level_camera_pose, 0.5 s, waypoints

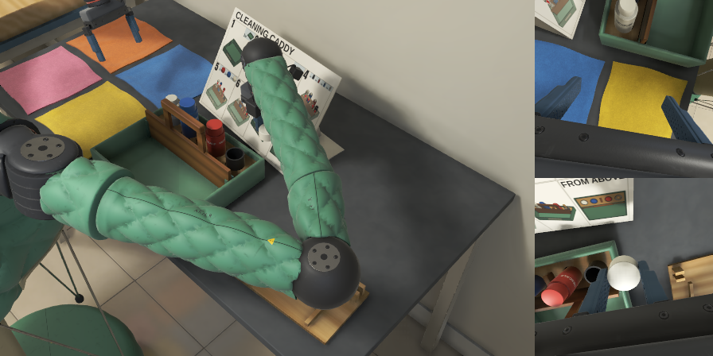R -4 933 1043, 5 100 4, 71 0 -70, 39. L -397 904 1343, 29 92 -28, -68 0 -73, 110. Base. Camera 1929, 0 72 69, 100 0 0
R499733511505600504571500430039 L401726586529592472432500427110 B500500500

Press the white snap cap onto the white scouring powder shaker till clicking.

R474731528506600505572500430000 L401726585530592473432500426110
